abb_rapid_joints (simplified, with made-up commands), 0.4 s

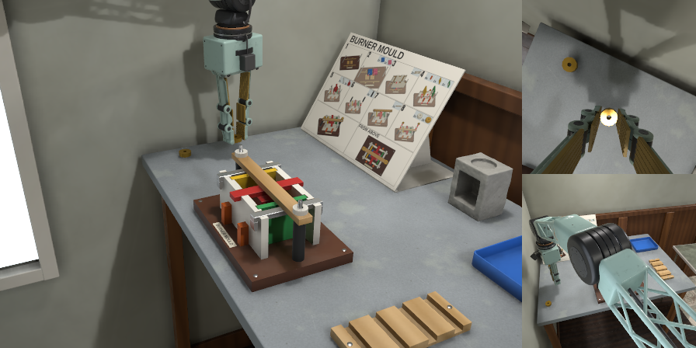R joints -23 70 40 0 70 -85, 1034 415 69, 1 0 -100, 95 31 1, 30. Torso joints 123. Base. Camera 580 -729 571, 37 81 -45, 91 -42 0
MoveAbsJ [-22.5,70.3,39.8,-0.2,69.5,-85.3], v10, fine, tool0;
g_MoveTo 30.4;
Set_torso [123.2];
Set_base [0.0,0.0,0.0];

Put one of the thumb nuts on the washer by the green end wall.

MoveAbsJ [-18.8,62.1,50.6,-0.1,67.1,-96.6], v300, fine, tool0;
g_MoveTo 17.8;
